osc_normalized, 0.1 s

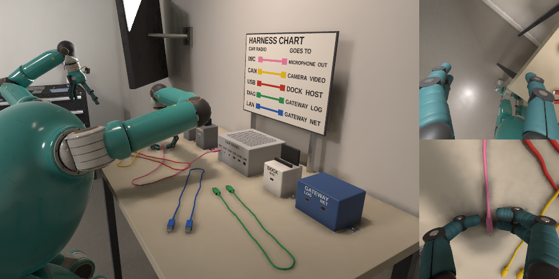R 477 3 -1, 0 -1 -100, -85 52 0, 24, tips 0 -23 130, 12 18 130, -12 19 130. L 340 419 165, 24 9 -97, 33 -94 0, 126, tips 0 75 145, 12 -74 147, -12 -74 147. Base. Camera -184 -991 432, 65 69 -31, 73 -68 0

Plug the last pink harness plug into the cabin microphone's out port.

[0.000, 0.000, 0.000, 0.000, 0.000, 0.000, 0.66, 0.000, 0.014, -0.012, 0.000, -0.012, -0.007, 0.000, -0.012, -0.007, 0.000, 0.000, 0.000, 0.000, 0.000, 0.000, -1.00, 0.000, 0.000, 0.000, 0.000, 0.000, 0.000, 0.000, 0.000, 0.000, 0.000, 0.000, 0.000]
